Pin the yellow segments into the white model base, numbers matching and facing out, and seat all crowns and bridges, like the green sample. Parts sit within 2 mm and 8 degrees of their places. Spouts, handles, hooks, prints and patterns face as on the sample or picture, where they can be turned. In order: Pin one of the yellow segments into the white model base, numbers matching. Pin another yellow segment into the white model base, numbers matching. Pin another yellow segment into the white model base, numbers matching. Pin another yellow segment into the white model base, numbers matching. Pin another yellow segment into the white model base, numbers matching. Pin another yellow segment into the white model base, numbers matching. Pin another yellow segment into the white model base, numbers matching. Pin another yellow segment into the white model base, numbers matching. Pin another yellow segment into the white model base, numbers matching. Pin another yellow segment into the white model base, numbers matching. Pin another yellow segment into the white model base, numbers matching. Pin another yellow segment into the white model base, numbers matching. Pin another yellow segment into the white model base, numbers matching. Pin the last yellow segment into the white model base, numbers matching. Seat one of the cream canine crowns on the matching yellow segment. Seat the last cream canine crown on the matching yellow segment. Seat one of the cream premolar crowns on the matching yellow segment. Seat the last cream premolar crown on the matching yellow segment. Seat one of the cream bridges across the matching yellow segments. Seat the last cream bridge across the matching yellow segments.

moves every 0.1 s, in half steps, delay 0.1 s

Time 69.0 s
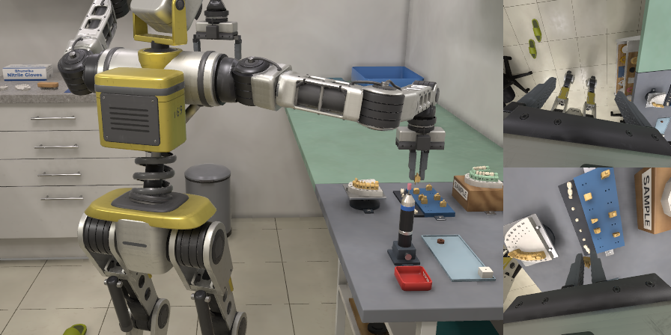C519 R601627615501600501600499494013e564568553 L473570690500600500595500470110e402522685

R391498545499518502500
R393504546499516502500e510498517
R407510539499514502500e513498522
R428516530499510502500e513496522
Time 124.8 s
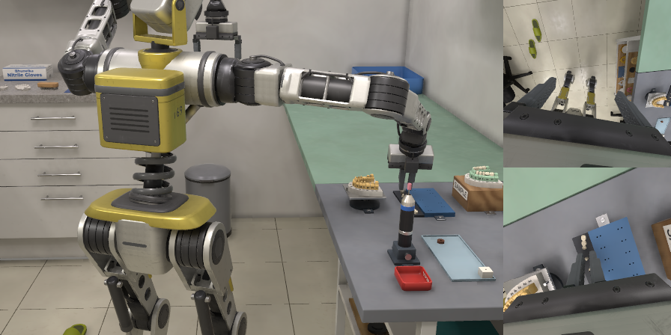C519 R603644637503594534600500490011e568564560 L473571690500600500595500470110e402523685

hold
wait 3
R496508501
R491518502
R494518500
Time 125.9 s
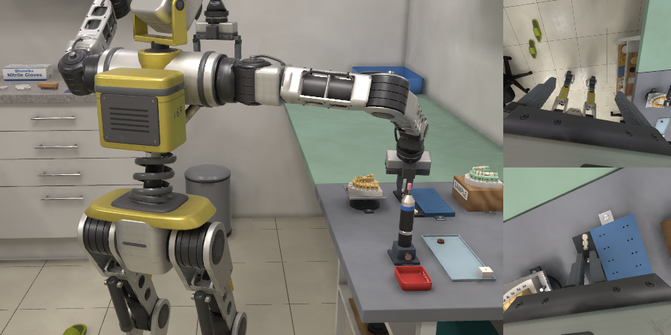C519 R602648638503594534600500490011e569564562 L473571690500600500595500470110e402523685

hold
R500500500500500500497
R500500500500500500497
R500500500500500500497
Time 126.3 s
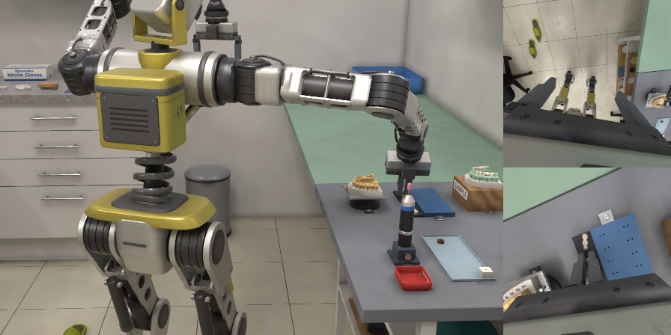C519 R601648637503594534600500490006e569564562 L473571690500600500595500470110e402523685

hold
hold
R500500500500500500504
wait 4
R500490500
R500476500500502500500
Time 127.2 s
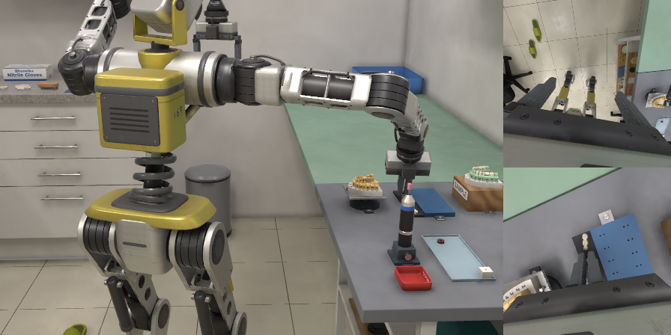C519 R601648637503594534600500490005e569564562 L473571690500600500595500470110e402523685

R496454499500514500500e488506476
R488434497500526500500e483510464
R472422495500534500500e478510459
R455426490500538500500
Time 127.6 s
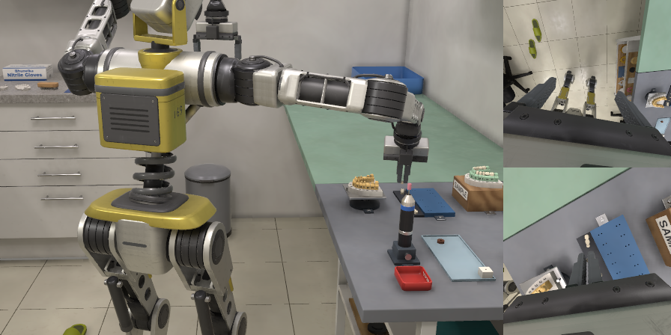C519 R600636637508594534597500477005e567565556 L473571690500600500595500470110e402523685

R435446487500540500500
R420468483499540502500
R412486481499540502500
R412498481499540502500e485504479
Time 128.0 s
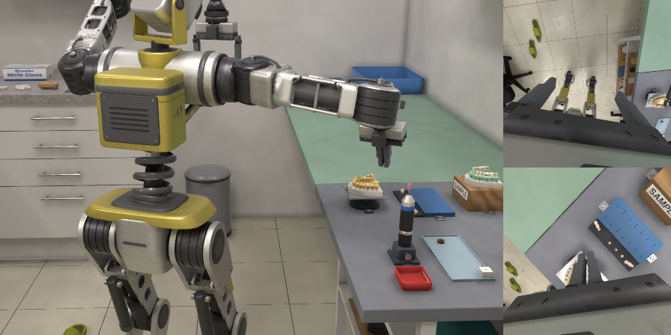C519 R585626633518594530586500449005e561566547 L473571690500600500595500470110e402522685

R424508484500534500500e491506487
R441516488500526500500
R467520493499516502500
R488520497
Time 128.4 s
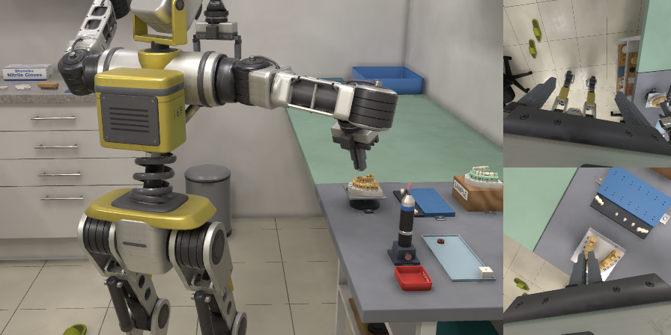C519 R570628630524594525572500431005e559566544 L473571690500600500595500470110e402523685

R498514499
hold
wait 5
R502502501
R501504502
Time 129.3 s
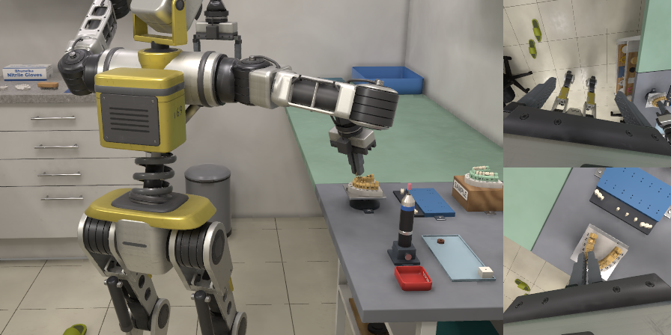C519 R569630630524594525571500430005e560566545 L473571690500600500595500470110e402523685

hold
hold
hold
R501502498
hold
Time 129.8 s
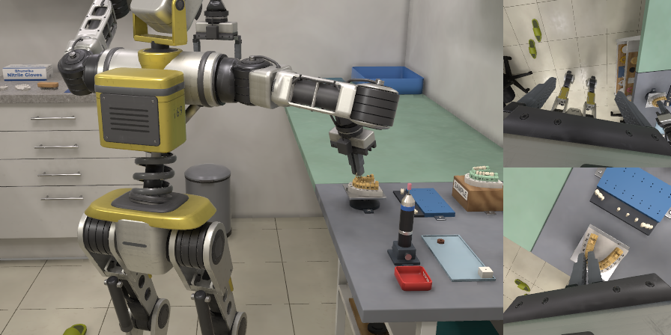C519 R569630630524594525571500430005e560566545 L473571690500600500595500470110e402523685

hold
R498500499
hold
hold
hold
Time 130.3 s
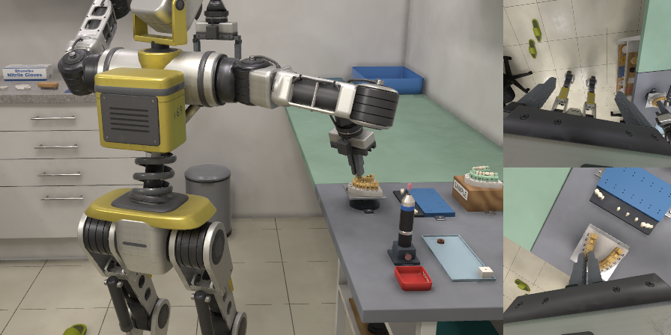C519 R569631630524594525571500430005e560566545 L473571690500600500595500470110e402523685

R500502500
R500504500
R500504500
R500504500
R500504500
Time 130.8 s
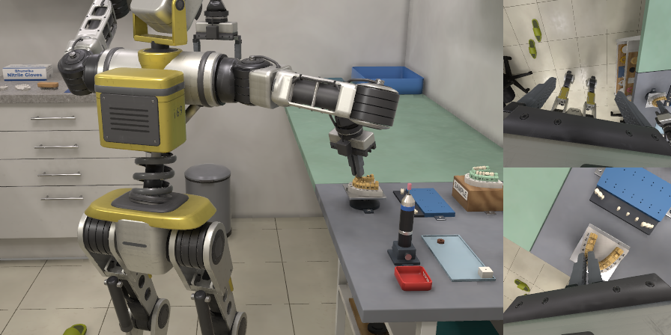C519 R569631630524594525571500430005e560566545 L473571690500600500595500470110e402523685

R500504500
R500506500
R500510500
R500510500
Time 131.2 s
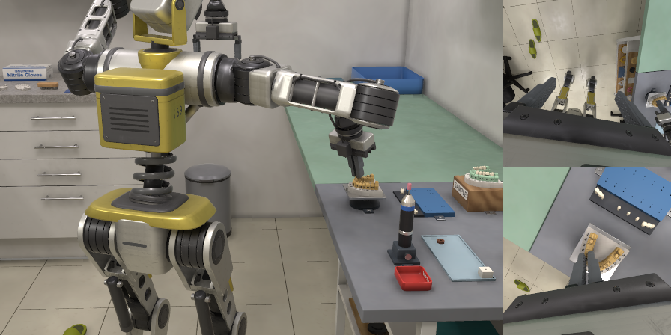C519 R569632630524594525571500430005e560566545 L473571690500600500595500470110e402523685

R500500500
hold
hold
hold
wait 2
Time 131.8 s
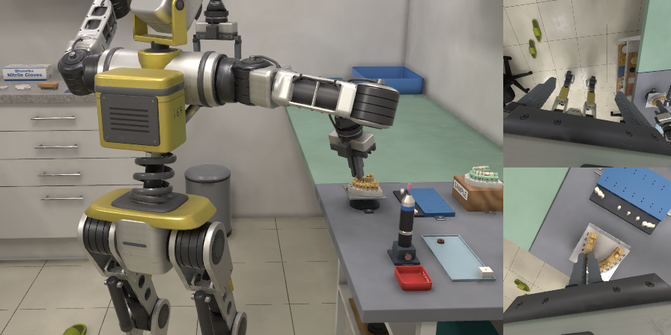C519 R569632630524594525571500430005e560566546 L473571690500600500595500470110e402523685

R500500500500500500510
R500500500500500500505
hold
hold
hold
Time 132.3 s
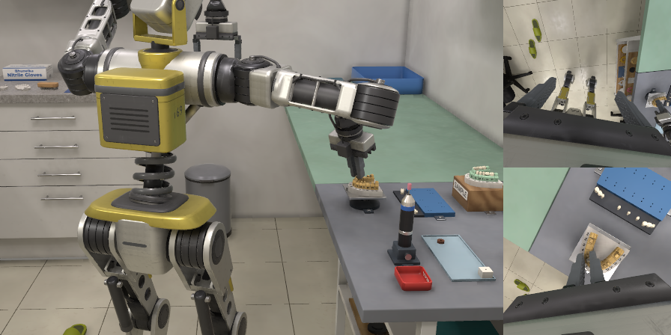C519 R569632630524594525571500430010e560566546 L473571690500600500595500470110e402523685

R500492500
R502482501
R524484494490484508500
R557490486474462518500
